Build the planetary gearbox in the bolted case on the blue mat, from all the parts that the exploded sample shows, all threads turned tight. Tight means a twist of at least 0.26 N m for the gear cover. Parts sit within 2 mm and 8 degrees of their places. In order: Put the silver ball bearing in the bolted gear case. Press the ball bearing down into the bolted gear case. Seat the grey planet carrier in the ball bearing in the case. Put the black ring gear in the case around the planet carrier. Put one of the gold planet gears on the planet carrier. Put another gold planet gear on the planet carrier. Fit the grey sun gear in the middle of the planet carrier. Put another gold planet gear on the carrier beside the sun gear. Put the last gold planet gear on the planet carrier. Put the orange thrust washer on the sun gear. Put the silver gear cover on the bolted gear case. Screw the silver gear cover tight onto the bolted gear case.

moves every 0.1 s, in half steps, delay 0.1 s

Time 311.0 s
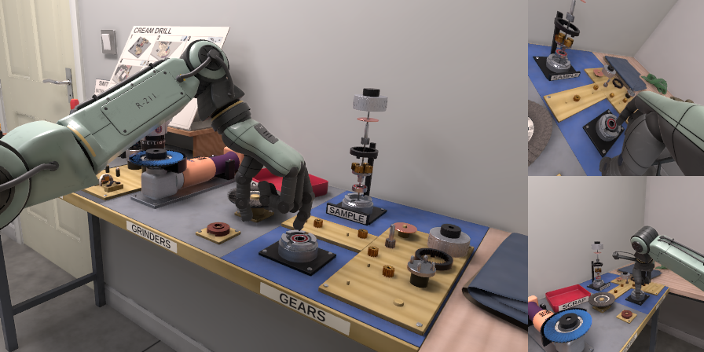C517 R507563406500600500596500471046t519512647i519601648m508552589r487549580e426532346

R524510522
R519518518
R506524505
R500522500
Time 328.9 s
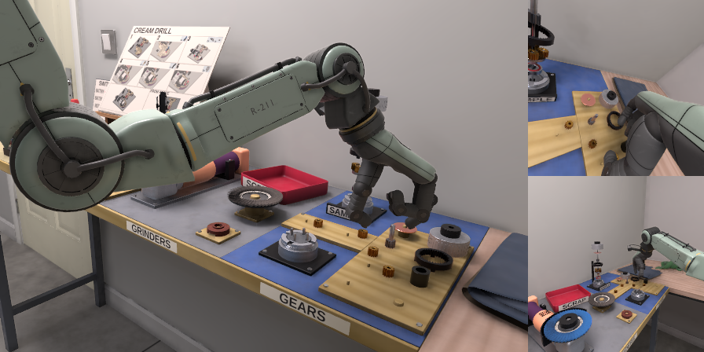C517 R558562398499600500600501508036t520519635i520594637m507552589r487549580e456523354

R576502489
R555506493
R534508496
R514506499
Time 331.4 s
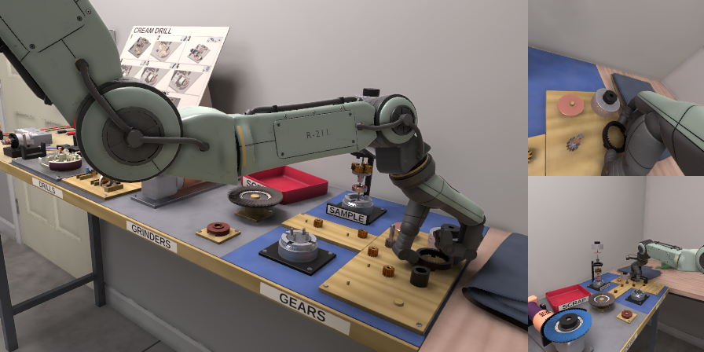C517 R573577399500600500600500508033t520520634i521592636m508552586r487549577e465519356

Rt501510498m500500496r500500497
Rt501511497m500500496r500500497
R500494500i501490497m500500496r500500497
R500486500m500500496r500501497
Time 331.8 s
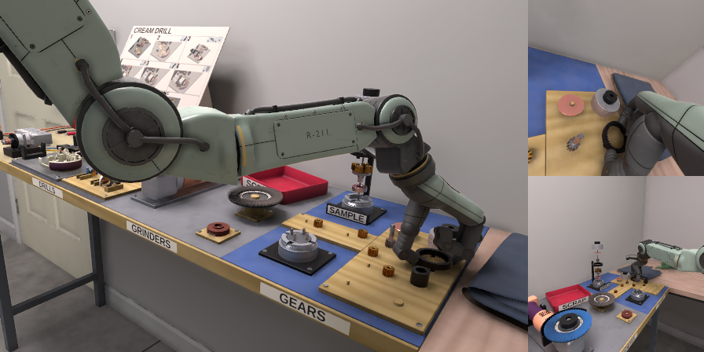C517 R573577399500600500600500508032t521521634i521591636m508553582r487549573e465519356

R497470500500504500500
R490456500500506500500t501510498m500500497r500501497
R463448504500508500500
R431450509500510500500m500501497r500501497
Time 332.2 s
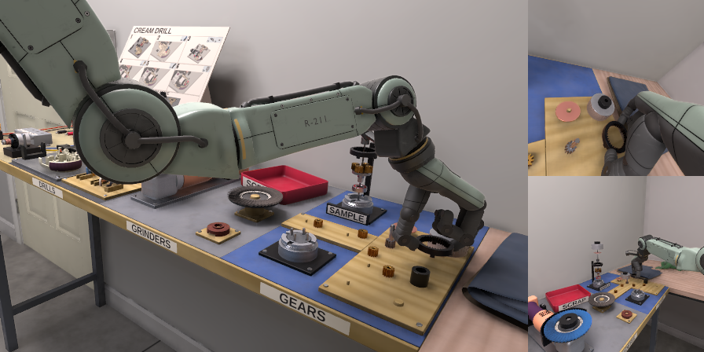C517 R569568399500600500600500504032t521521634i521592636m508553578r487550570e462520356

R407468510500512500500
R394488510499514502500
R392500510499514502500
R393502511499514502500
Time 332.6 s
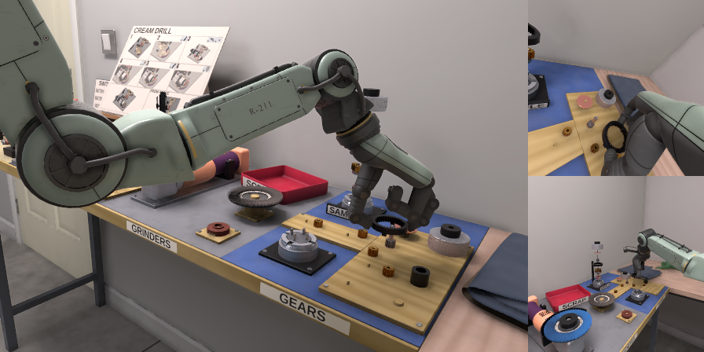C517 R548564401501600500600499494033t521521634i521592635m508554576r487551568e446527353

R393502511500514503500
R394502510500512503500
R408504508499510502500
R427504508499510502500
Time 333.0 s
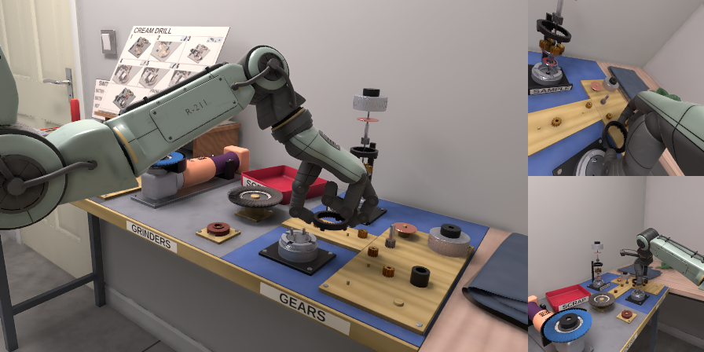C517 R525564403501600500599499484033t521521634i521592635m508554576r487551568e432531348

R451506507500506503500
R472510503500504503500
R487506503
hold
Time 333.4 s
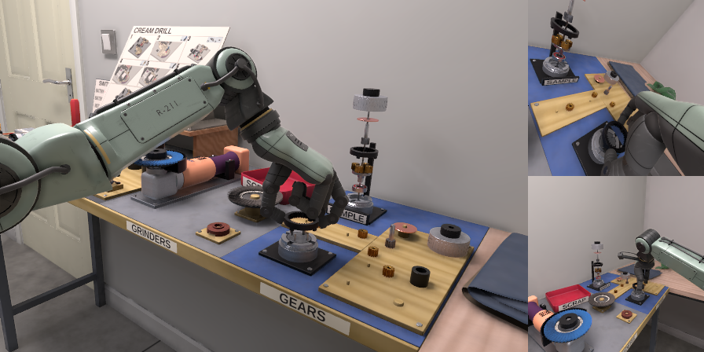C517 R518565404501600500598499481033t521521634i521592635m508554576r487551568e429532346

R500500500
hold
hold
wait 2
R497512500500496500500
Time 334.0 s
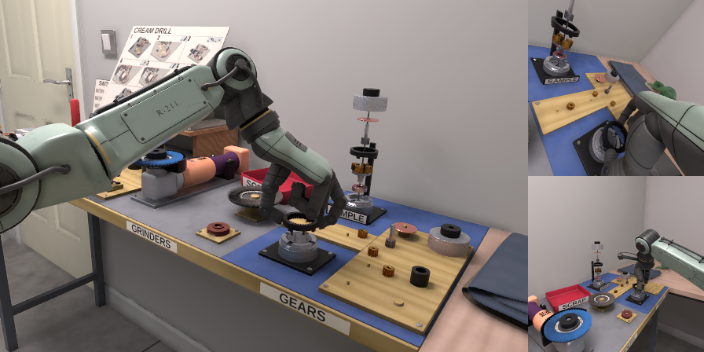C517 R518565404500600500598500481033t521521634i521592635m508554576r487551568e429532346

R497522500501494498500
R498522499501496498500
R500516500
R502514501
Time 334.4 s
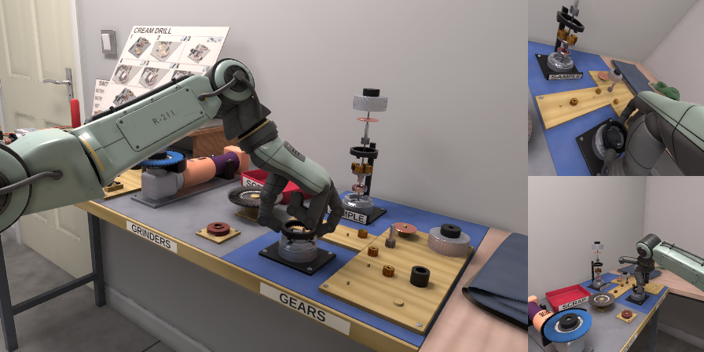C517 R517570404501600500599500484033t521521634i521592635m508554576r487551568e427532345

R500512500
R500506500
hold
hold
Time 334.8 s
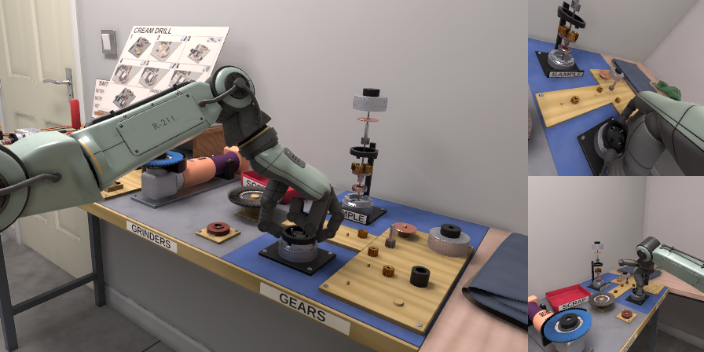C517 R518572404501600500599499484033t521521634i521592635m508554576r487551568e427532344

Rt500507499i501492498r500501500
Rt500502500i500497500r500501500
Rt500500501i500500501r500499500
R498488499t500499502i500501502r500499500
R500476500
R500482500t500500501
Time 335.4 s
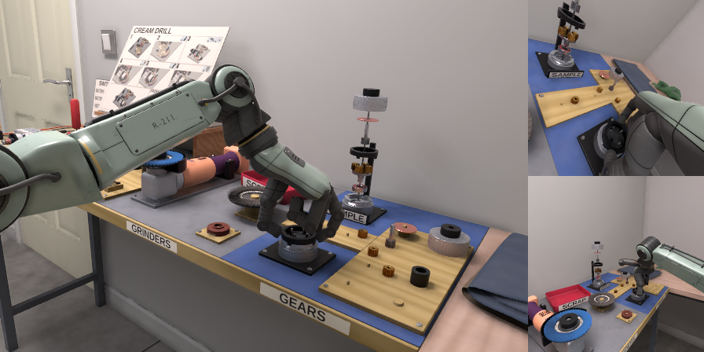C517 R517570404501600501599499484035t521519636i521594637m508554576r487551568e428532345

R500494500t500500501m500500502r500500502
Rt500499500m500499507r500499506
Ri500501500r500497508
R500498503500498500500t500501496i500499497m500499512r500498510
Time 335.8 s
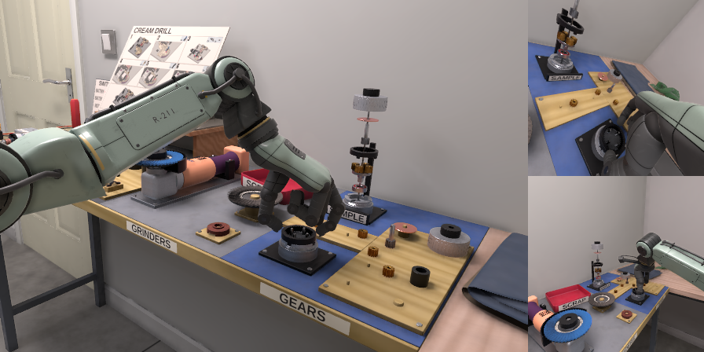C517 R518568404501600500599499484035t521519636i521593637m508553580r487550572e428532345

R506486512500494500500t501505492i501496493
R513476526500488500500t501508493i501492493
R525480551500478500500t501510496i502491496
R535490575499470502500t500504501i500501500
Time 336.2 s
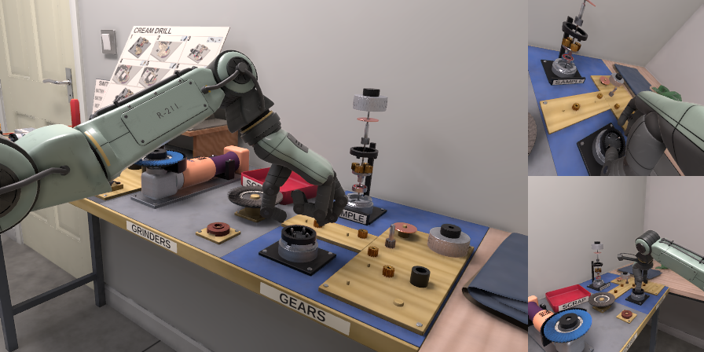C517 R520565408501600500600499491026t522525629i522587631m508552590r487548580e431531349

R540496584499468502500t500500499i500499499m500500499r500500499
R538502580500470500500t500494500i500498500m500501500r500501500
R527506558501476498500t501498499i501495500r500500501
R517508537501484498500t501503500i501496501r500500501
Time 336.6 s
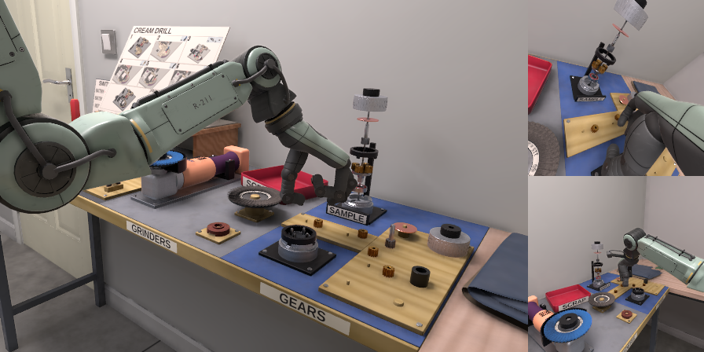C517 R528565426500600499599500514024t522525629i523584630m508553589r487549579e441527358

R507506516503492500500t500505500i500497500
Rt500505500
R498500499500500500500t500504500
Ri500499500
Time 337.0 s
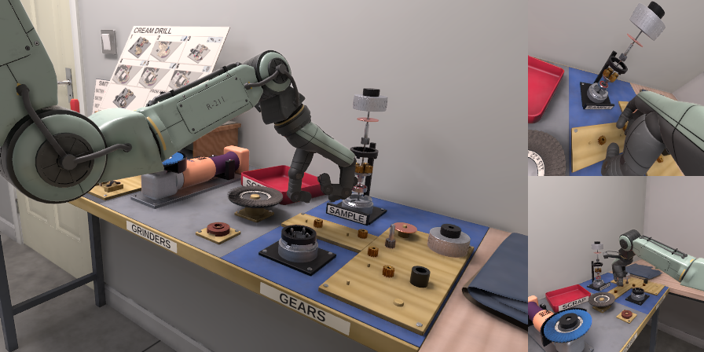C517 R529565429500600500598500519018t522530629i523581630m508553590r487548580e442527359

R500500500t500500499i500497499m500499499r500500499
Rt500503498i501494498m500499496r500500496
Rt500501500i500500501m500499500r500500499
Rt500502500i500499500m499500500
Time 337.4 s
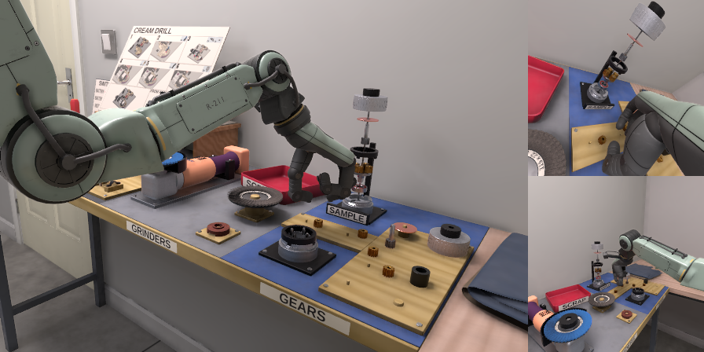C517 R529565429500600500598500519013t523533628i523578630m508552588r487548578e442527359

Rt500499501i500503501m500500502r500500502
Ri500502500
R499502502500498500500t500501500i500499500
R501508508500492500500t500505500i500496500
R506518515500484500500t500502499i500498499
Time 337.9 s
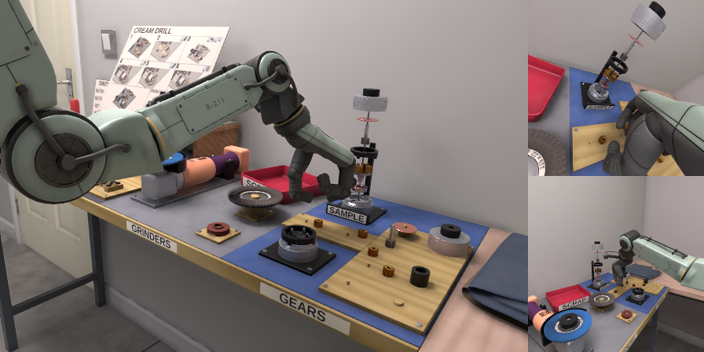C517 R529566430500600500598500522012t523534628i523578630m508552589r487548580e442527359

R506528512500476500500t500501500i500499500
R502536504500474500500t500502500i500499500
R498540499503474500500t500501500i500497500m500500499r500500499
R498536499503476500500t500499500i500499500m500501500r500500501
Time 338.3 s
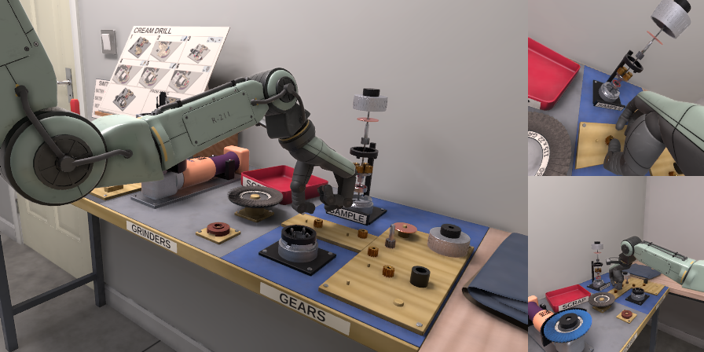C517 R530574431500600500592500540008t523537628i524576630m508552589r487549579e442527357

R500526500500482500500t500499500r500500501
R500518500500488500500t500503499i500497499m500500499r500500499
R500510500t500501500i500500501m500500501r500500499
Rt500501500i500499500
